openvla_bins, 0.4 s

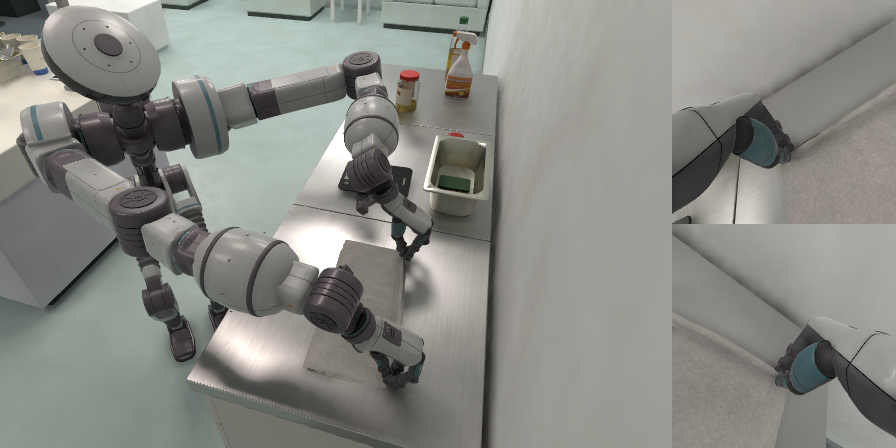R 114 295 850, 0 75 66, 98 14 -16, 0, tips 22 46 154, 31 62 155, 6 58 153. L 186 73 1105, 0 76 65, -98 -14 16, 0, tips 19 -48 154, 31 -60 154, 4 -59 154. Camera 805, 0 -75 -66

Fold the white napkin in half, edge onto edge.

135 129 126 126 134 122 82 124 79 142 130 168 138 127 159 134 135 129 127 128 128 128 87 125 179 142 130 84 138 126 96 133
